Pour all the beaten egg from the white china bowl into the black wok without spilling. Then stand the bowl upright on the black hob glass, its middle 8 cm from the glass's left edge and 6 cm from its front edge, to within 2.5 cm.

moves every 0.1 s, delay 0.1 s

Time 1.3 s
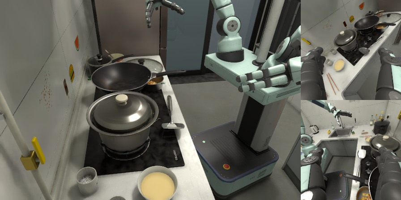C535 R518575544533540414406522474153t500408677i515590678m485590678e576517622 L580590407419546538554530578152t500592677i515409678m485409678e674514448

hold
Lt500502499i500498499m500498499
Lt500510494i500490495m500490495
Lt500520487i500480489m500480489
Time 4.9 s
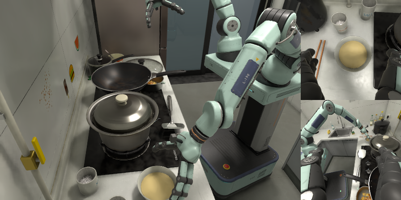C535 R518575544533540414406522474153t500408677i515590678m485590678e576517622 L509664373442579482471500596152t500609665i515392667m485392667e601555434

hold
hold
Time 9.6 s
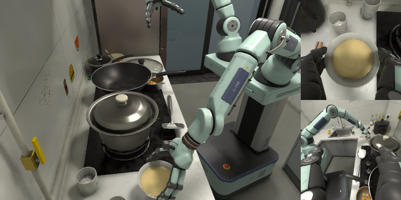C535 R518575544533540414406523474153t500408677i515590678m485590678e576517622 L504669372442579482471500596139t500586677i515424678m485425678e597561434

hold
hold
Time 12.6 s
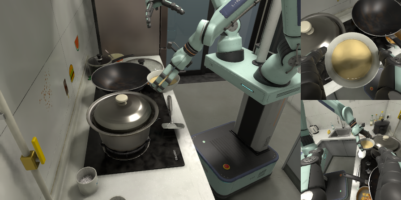C535 R518575544533540414406523474153t500408677i515590678m485590678e576517622 L509624475443579521535500594138t500586677i515424678m485425678e619518472

L466504541500510500500
L464505541500510501500
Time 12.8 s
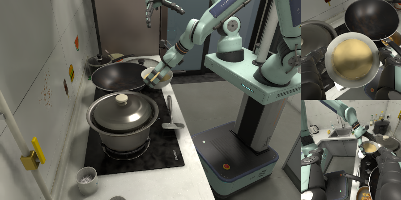C535 R518575544533540414406523474153t500408677i515590678m485590678e576517622 L502625484446580526543500590138t500586677i515424678m485425678e612521476

L464507539500510501500
L463509537501509500500
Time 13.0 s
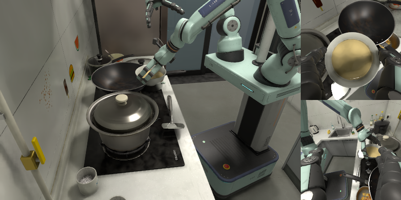C535 R518575544533540414406523474153t500408677i515590678m485590678e576517622 L494626493447580530549500587138t500586677i515424678m485425678e605525479

L462510537501508500500
L461511536500507501500
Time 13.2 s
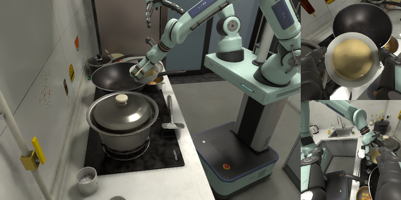C535 R518575544533540414406522474153t500408677i515590678m485590678e576517622 L486629501450580533555499584138t500586677i515424678m485425678e597532483

L461511535500507501500
L461513534500506501500e468537522
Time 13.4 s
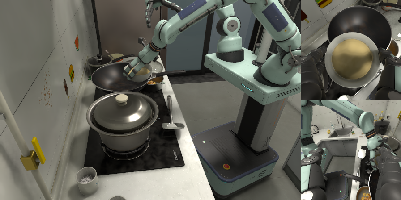C535 R518575544533540414406523474153t500408677i515590678m485590678e576517622 L478631510452580536560500580138t500586677i515424678m485425678e590539487

L461514533500505501500e469541523
L463513531500504501500e472543520
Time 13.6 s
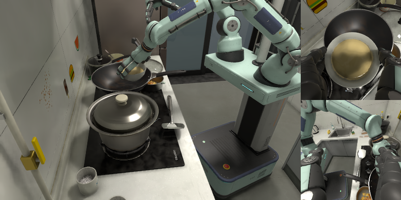C535 R518575544533540414406522474153t500408677i515590678m485590678e577517622 L470635517454580538563499578138t500586677i515424678m485425678e583548493

L466512527501503501500e475544517
L470511523
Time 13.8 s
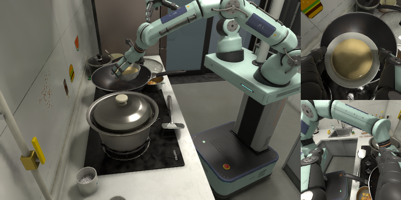C535 R518575544533540414406523474153t500408677i515590678m485590678e577517622 L462638524455580540566499575138t500586677i515424678m485425678e577558497

L473510520500501502500
L477508516
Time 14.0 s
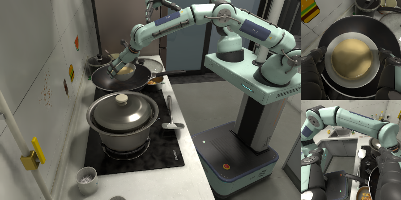C535 R518575544533540414406523474153t500408677i515590678m485590678e576517622 L456641529456580540566499575138t500586677i515424678m485425678e573567500

L482506512500500501500
L488503508
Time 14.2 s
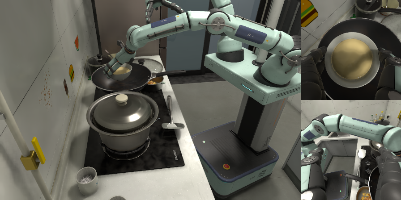C535 R518575544533540414406523474153t500408677i515590678m485590678e576517622 L451643532455580540567500574138t500586677i515424678m485425678e570576501

L492502505
hold
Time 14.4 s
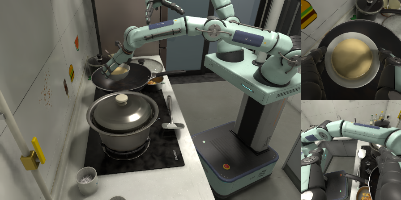C535 R518575544533540414406523474153t500408677i515590678m485590678e576517622 L449644534455580540567500574138t500586677i515424678m485425678e569581502

hold
hold
